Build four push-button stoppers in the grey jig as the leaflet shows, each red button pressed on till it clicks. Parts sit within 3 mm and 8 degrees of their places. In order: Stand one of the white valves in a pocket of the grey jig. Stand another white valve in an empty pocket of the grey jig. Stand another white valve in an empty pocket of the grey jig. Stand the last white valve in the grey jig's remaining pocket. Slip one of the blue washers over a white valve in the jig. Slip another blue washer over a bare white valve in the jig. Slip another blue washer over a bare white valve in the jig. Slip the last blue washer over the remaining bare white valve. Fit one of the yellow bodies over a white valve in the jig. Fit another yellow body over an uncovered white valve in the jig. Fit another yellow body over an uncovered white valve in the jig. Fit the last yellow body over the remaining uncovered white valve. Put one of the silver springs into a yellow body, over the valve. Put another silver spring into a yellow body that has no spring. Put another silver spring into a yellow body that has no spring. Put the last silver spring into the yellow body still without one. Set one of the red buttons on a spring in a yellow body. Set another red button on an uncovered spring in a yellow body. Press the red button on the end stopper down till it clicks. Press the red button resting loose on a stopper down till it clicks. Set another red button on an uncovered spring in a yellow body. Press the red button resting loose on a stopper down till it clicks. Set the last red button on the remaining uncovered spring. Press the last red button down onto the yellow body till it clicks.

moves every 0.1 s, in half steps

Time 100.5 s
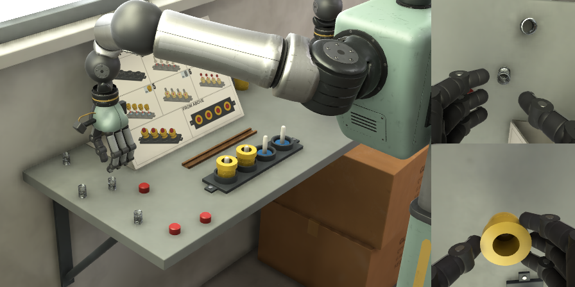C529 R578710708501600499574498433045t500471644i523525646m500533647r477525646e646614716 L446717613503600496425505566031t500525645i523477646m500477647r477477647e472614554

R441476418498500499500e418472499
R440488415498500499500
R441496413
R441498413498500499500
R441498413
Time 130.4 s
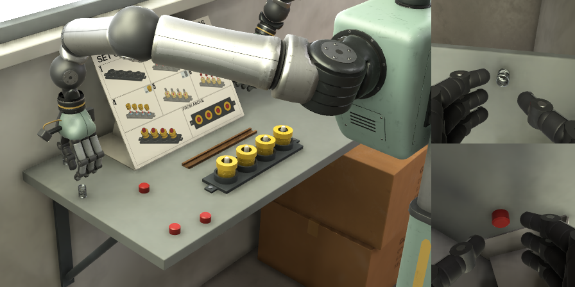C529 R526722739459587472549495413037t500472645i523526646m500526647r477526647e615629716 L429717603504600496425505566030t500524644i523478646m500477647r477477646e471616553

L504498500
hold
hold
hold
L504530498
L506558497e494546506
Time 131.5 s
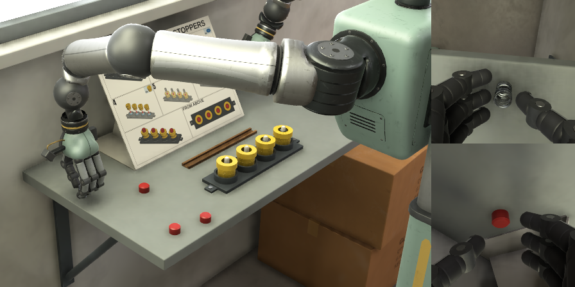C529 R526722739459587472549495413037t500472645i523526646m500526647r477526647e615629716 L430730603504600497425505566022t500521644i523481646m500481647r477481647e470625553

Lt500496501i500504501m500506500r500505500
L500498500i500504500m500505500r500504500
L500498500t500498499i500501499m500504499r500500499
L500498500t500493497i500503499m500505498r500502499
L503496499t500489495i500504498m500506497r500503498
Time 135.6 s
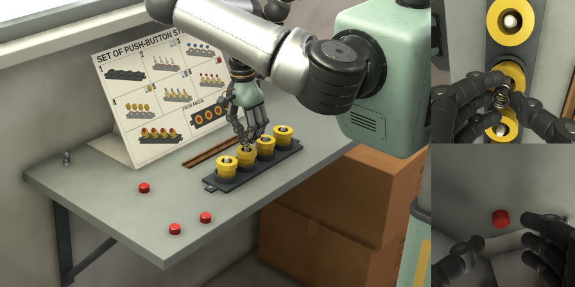C529 R526722739458587472549495413037t500472645i523526646m500526647r477526647e615629716 L526713639510599491426513566013t500514644i523492645m500483648r477493644e484611587

L501518498
L499518497t500495498m500510496
L499514497t500498499m500503499
L501510498t500501500m500499500r500499500
Li500499500
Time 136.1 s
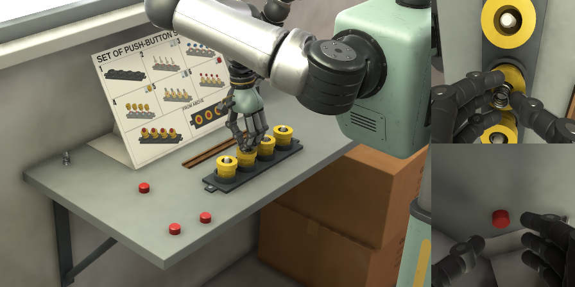C529 R526722739458587472549495413037t500472645i523526646m500526647r477526647e615629716 L526717639510599491426513566016t500515644i523492645m500481648r477493644e484614589

Lt500501500i500498500r500498500
Lt500501500m500499500r500498500
Lt500503500i500496500m500497500r500496500
Lt500508500i500490501m500494499r500491501
L498496496t500508500i500488501r500488501
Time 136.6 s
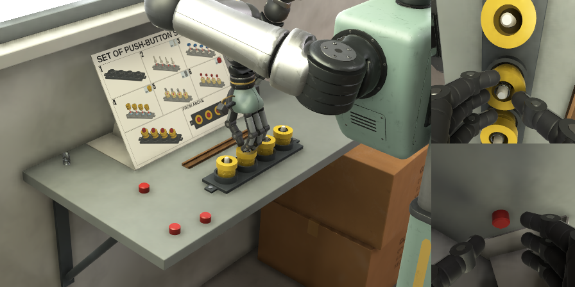C529 R526722739458587472549495413037t500472645i523526646m500526647r477526647e615629716 L526717639510599491426513566025t500520645i523485645m500478647r477486645e484614589

L494482494502498501500i500490501m500498499r500490501
L484466491502494501500i500494501r500493501
L460466482504484500500
L434472471506474501500r500498501e467484428
L419482465508468502500e466492418
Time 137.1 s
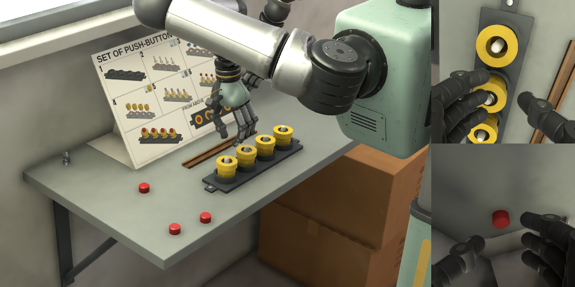C529 R526722739458586472549495413037t500472645i523526646m500526647r477526647e615629716 L515710635510599497417510555030t500524645i523478646m500476647r477477646e479611578

L416488466508466502500e471498419
L416494466508466502500e476502422
L418494467508468502500
L414496465510466503500
L414498465509466505500
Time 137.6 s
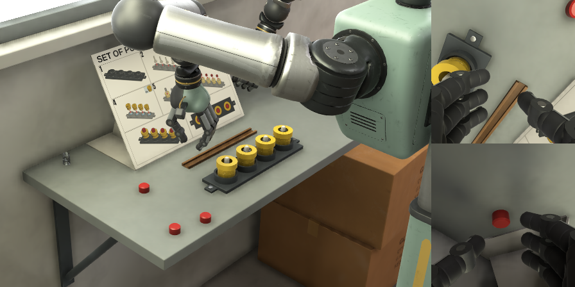C529 R526722739458587472549495413037t500472645i523526646m500526647r477526647e615629716 L491709626507599508403505525030t500524645i523478647m500476647r477477647e472611554

L416498466507466504500
L418498467508466502500
L416498466508466502500
L418498467508466502500e501508450
L416498470508466502500
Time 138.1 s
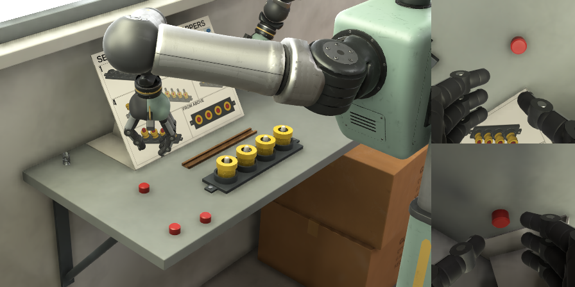C529 R526722739458587472549495413037t500472645i523526646m500526647r477526647e615629716 L467709617501599516400502493030t500524645i523478647m500476647r477477647e471615536

L415498474509466505500
L415500483509466505500
L415500495508468502500
L415498511508466502500
L418498527510466503500
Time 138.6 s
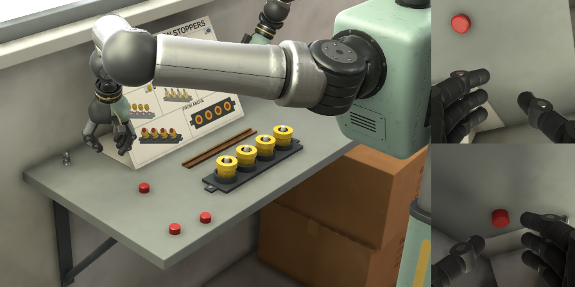C529 R526722739459587472549495413037t500472645i523526646m500526647r477526647e615629716 L443709616492597523408502462030t500524645i523478647m500476647r477477647e471618531

L424498540509468505500e495502545
L430498550507468504500e495502562
L433500556507466504500e496508571
L438508559510466503500e498516572
L442520557510468503500
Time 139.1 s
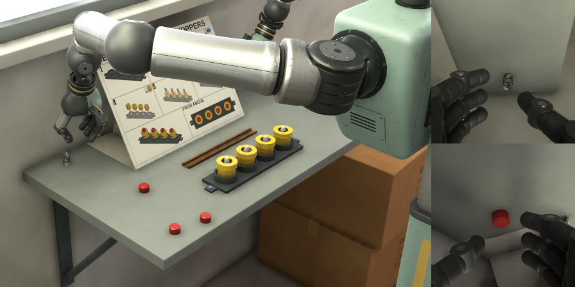C529 R526722739459587472549495413037t500472645i523526646m500526647r477526647e615629716 L425710629483595526422503437030t500524645i523478647m500476647r477477647e470620546

L449532549507472504500
L468536532505482503500
L488532514
L499516502501498503500
hold
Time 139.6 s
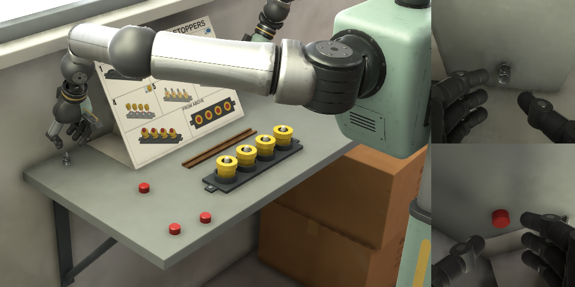C529 R526722739459587472549495413037t500472645i523526646m500526647r477526647e615629716 L417718636478594526432504427030t500524645i523478647m500476647r477477647e471626556

hold
hold
L501500498
hold
L499516502
L492544509
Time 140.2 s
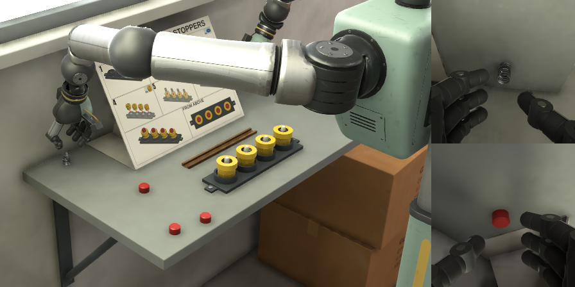C529 R526722739458587472549495413037t500472645i523526646m500526647r477526647e615629716 L416719636478594526432504427030t500524645i523478647m500476647r477477647e471627557

L489554512501500498500
L492540509
L497522505t500497500i500503500m500504500r500503500
L499510502t500494500i500507500m500507500r500507500
L500506500t500491500i500510500m500510500r500510500
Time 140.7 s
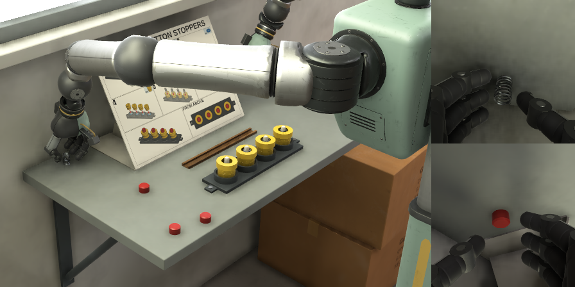C529 R526722739459587472549495413037t500472645i523526646m500526647r477526647e615629716 L414729639479594527432505427025t500522645i523480647m500479647r477479647e472633563

L501502498t500499500i500501500m500501500r500501500
Lt500495499i500502499m500503499r500502499
L499496497t500501500i500502500m500503500r500502500
Li500505500m500505500r500505500
L502498497m500499500
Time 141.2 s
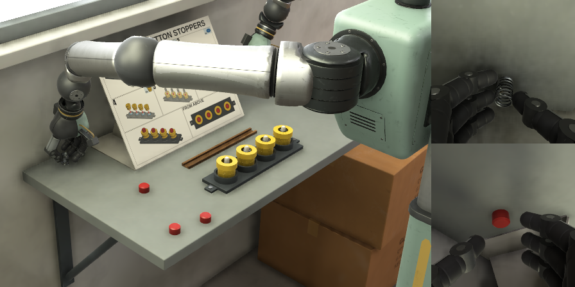C529 R526722739459587472549495413037t500472645i523526646m500526647r477526647e615629716 L413730639478594527432505427017t500519645i523486646m500485647r477485647e472634563

L505486496t500497499i500500499m500501499r500500499
L507462492500502500500t500492498i500500499m500502499r500500499
L521448480500512500500t500488496i500503498m500507498r500503498
L543450458500524500500t500490497e489460434
L558460443501532498500m500508497e492462417
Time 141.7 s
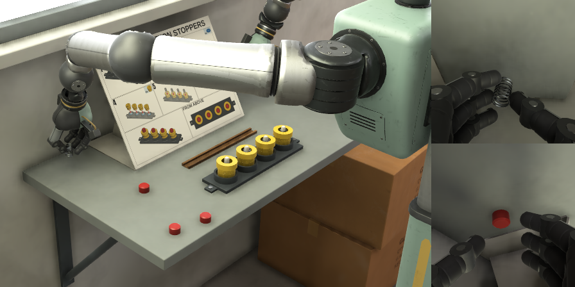C529 R526722739459587472549495413037t500472645i523526646m500526647r477526647e615629716 L418721634481594528425505434014t500514644i523490645m500483647r477489645e470627553

L564472437501536498500t500494498m500510497
L564484437499536497500i500501500m500511496r500501500
L563486442499536497500
L569490445499538497500
L575490451500538496500
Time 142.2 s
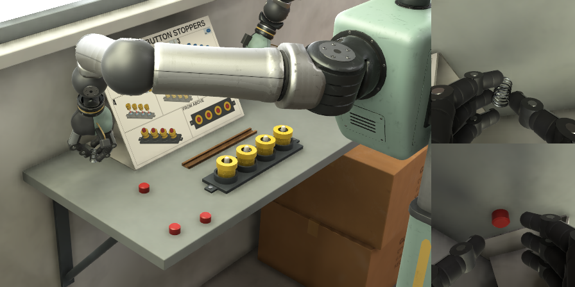C529 R526722739459587472549495413037t500472645i523526646m500526647r477526647e615629716 L436716619493594533407506463014t500514644i523491644m500483647r477490644e471623530

L578488460500538496500
L582488469499536497500e508490466
L586490483499536497500
L585492496499536497500
L588492504499538497500
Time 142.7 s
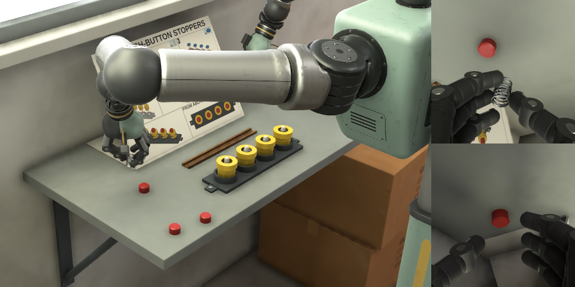C529 R526722739459587472549495413037t500472645i523526646m500526647r477526647e615629716 L459713612507594533400508497014t500514644i523491644m500483647r477491644e473621520

L587490513499538497500
L587492518499538497500
L587492518499536497500e493488535
L587492518500536496500e493486535
L586492519502538497500
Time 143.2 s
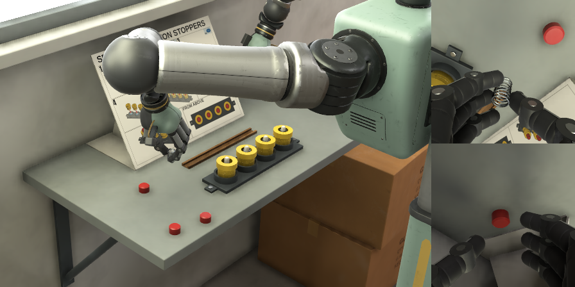C529 R526722739459587472549495413037t500472645i523526646m500526647r477526647e615629716 L483711617520594528406510532014t500514644i523491644m500483647r477491644e472619526

L586492519501536498500
L586492519499536497500
L584494518499536497500
L581494516501534498500
L568492514501530498500e499488550
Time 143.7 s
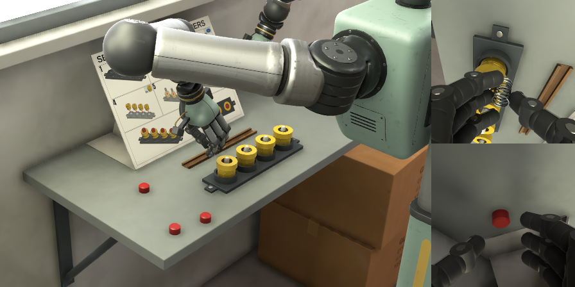C529 R526722739459587472549495413037t500472645i523526646m500526647r477526647e615629716 L506710623530594520422512562014t500514644i523491644m500483647r477491644e471617539

L548494509501520498500e502486540
L528496504501510498500e502494524
Le499502509
hold
Lm500512495
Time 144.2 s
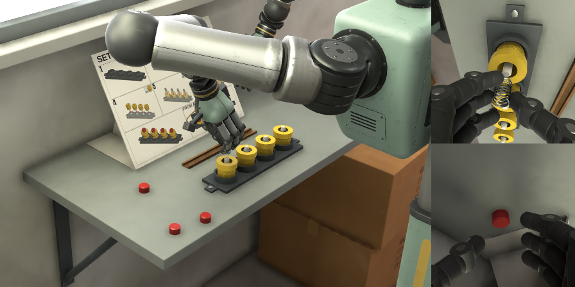C529 R526722739458587472549495413037t500472645i523526646m500526647r477526647e615629716 L513709624532593517429512569014t500514644i523491644m500483647r477491644e471615544

hold
Rt500497501i500504502m500502501r500504501
Rt500489503i500520503m500514503r500517503 L501498498500502500500
Rt500472504i500547500m500530503r500543501
Rt500459500i500559489m500536500r500566485 L501500498500500500500
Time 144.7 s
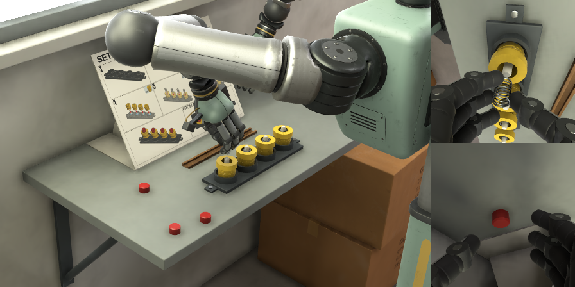C529 R526722739458587472549495413060t500462648i523546650m500540650r477544650e615629716 L513709624533593517430512570013t500515644i523491644m500484647r477491644e471615545

Rt500464498i500550484m500534497r500556481
Rt500475496
Rt500489497i500514491r500514489
Rt500494498i500510492
Rt500495498r500503497
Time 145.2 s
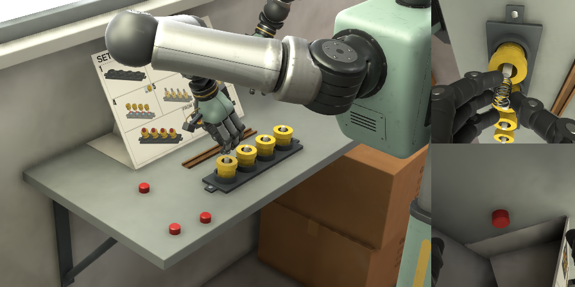C529 R526722739458587472549495413126t500427646i523598633m500573647r477600631e615629716 L513709624533593517429512570013t500515644i523491644m500484647r477491644e471615545

Rt500501499m500497500 L501502498
Rt500506500m500494500 L501510498
Rt500510500m500491500 L499516497
Rt500511499m500490499 L499518497
Rt500509499m500490499 L501518498
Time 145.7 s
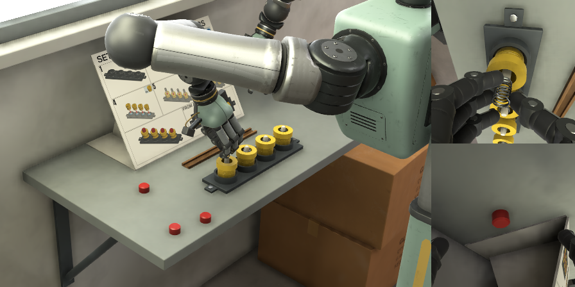C529 R526722739458587472549495413111t500435645i523602629m500563647r477603629e615629716 L513713624533593516429512570013t500515644i523491644m500484647r477491644e471617545

Rt500508499m500490499 L503518499
Rt500506500m500490500 L503514499t500497499m500506498
Rt500506500m500490500 L501510498t500499500m500501500
Rt500507500m500489500 L501506498t500501500i500499500m500499500r500499500
Rt500508500m500488500
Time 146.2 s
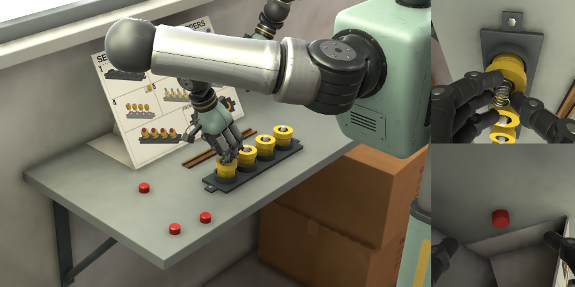C529 R526722739458587472549495413086t500444645i523602629m500548646r477603629e615629716 L513716624533593517429512570016t500515644i523491644m500482647r477490644e470619546

Rt500508500m500488500 Lt500501500i500498500m500499500r500498500
Rt500509500m500488500 Lt500501500i500498500r500498500
R494512494t500509500m500488500 Lt500506500i500494501m500495500r500494501
R480540486t500509500m500489500 Lt500508500i500490501m500494499r500490501
R475550483t500509500m500495500 L499490495t500504500i500494501m500499499r500494501
